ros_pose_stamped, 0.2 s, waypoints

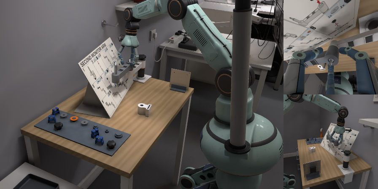R 542 -178 950, -3 19 -98, -78 -62 -9, 50, tips 0 -33 146, 28 17 147, -29 17 147. Base. Camera -130 1076 1529, 37 -80 -48, -90 -44 5
pose: {position: {x: 0.5417, y: -0.1783, z: 0.9502}, orientation: {x: -0.899, y: 0.427, z: 0.056, w: 0.079}}
gripper: {position: 0.0499}
thumb: {thumb_x: 0.0000, thumb_y: -0.0326, thumb_z: 0.1464}
index: {index_x: 0.0283, index_y: 0.0171, index_z: 0.1468}
middle: {middle_x: -0.0286, middle_y: 0.0167, middle_z: 0.1466}
base: {forward: 0.0000, left: 0.0000, turn_left: 0.000}

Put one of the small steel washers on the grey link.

pose: {position: {x: 0.5418, y: -0.1768, z: 0.9732}, orientation: {x: -0.899, y: 0.427, z: 0.056, w: 0.079}}
gripper: {position: 0.0439}
thumb: {thumb_x: 0.0000, thumb_y: -0.0286, thumb_z: 0.1464}
index: {index_x: 0.0243, index_y: 0.0141, index_z: 0.1468}
middle: {middle_x: -0.0246, middle_y: 0.0147, middle_z: 0.1466}
